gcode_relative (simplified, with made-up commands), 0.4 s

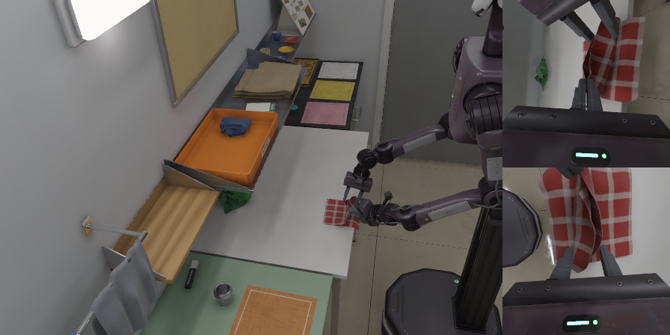R 454 -41 40, 24 17 -96, 97 -1 24, 43. L 441 65 75, 71 -50 -49, -57 0 -82, 2. Base. Camera 368 1442 1324, 27 -76 -59, -96 -27 -8

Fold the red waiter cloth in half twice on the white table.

T1 G91 G1 X3.2 Y4.5 Z-1.0 A0.0 B0.0 C0.0 S35.6
T2 G91 G1 X0.0 Y0.0 Z0.0 A0.0 B0.0 C0.0 S0.0
